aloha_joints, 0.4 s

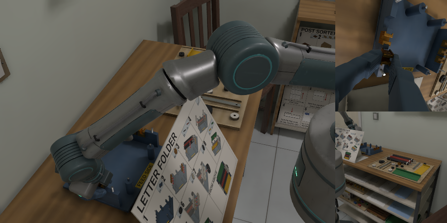R joints -35 65 59 -27 69 -129, 653 304 93, 12 -44 -89, -9 -90 43, 19. Torso joints 245. Base. Camera 275 760 816, 29 -70 -65, -93 -36 -3
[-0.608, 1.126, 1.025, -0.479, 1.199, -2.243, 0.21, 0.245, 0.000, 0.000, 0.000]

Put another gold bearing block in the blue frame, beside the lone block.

[-0.559, 1.135, 0.990, -0.340, 1.206, -2.382, 0.09, 0.245, 0.000, 0.000, 0.000]
